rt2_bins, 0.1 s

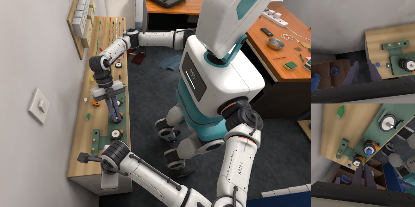R 472 8 937, -12 51 -85, -95 -29 -4, 10. L 550 248 917, 26 -3 -96, -14 -99 0, 35. Base. Camera 460 404 1617, -23 -53 -82, -96 26 10

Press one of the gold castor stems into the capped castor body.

0 110 126 125 108 124 149 255 128 128 128 128 128 128 185 128 128 128
